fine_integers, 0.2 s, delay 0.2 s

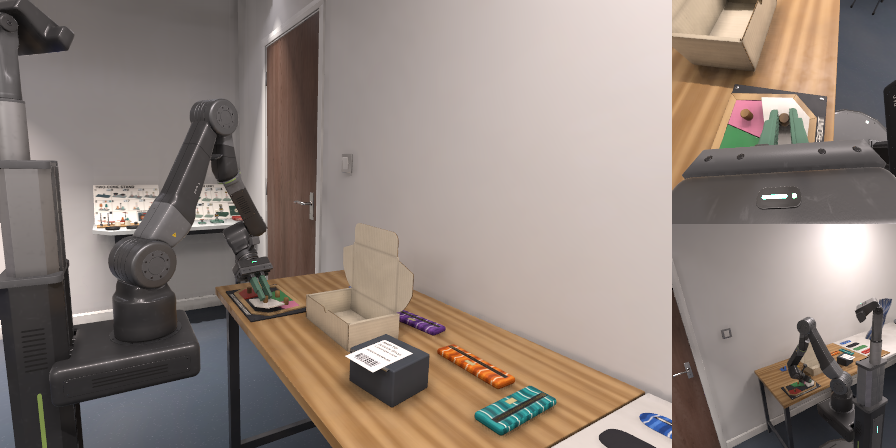R 385 33 849, 19 -69 -70, -97 -26 0, 15. Base. Camera 22 -1052 1250, 48 86 -16, 88 -48 2
38507,3321,84861,20047,-15357,8474,1456,0,0,0

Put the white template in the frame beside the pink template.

38605,3281,83751,19980,-15314,8549,0,5,10,0
